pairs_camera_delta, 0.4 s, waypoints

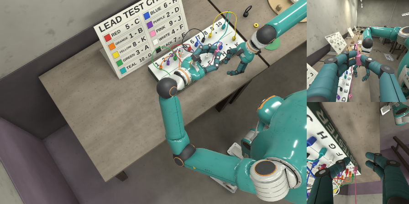R 338 -159 1351, -41 43 81, 34 89 -30, 36, tips 0 -27 146, 12 26 147, -12 26 147. L 222 -180 1092, 75 -57 34, 65 72 -25, 7, tips 0 14 145, 12 -10 146, -12 -10 147. Base. Camera 1351, 0 -32 -95

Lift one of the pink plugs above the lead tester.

R: grip=+1 thumb thumb_x=+0 thumb_y=+1 thumb_z=+0 index index_x=+0 index_y=-1 index_z=+0 middle middle_x=+0 middle_y=+0 middle_z=+0 | L: position x=+0 y=+0 z=+0 grip=-7 thumb thumb_x=+0 thumb_y=-10 thumb_z=-4 index index_x=+0 index_y=+8 index_z=-3 middle middle_x=+0 middle_y=+8 middle_z=-3
